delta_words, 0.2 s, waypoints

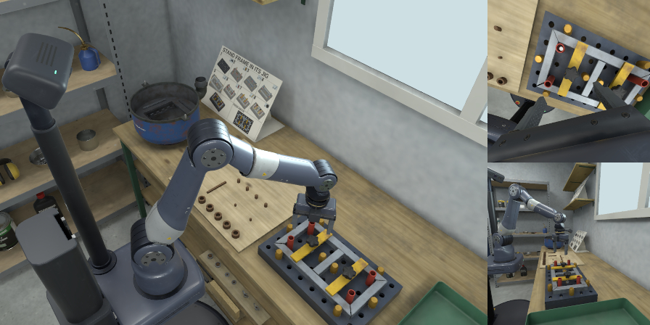R 214 980 755, 1 100 0, 98 -1 -21, 94. Base. Camera 1169, 0 68 73, 100 -1 0

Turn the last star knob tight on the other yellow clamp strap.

R left 25 up 19 near 21 tipaway 0 open 16 B500500500
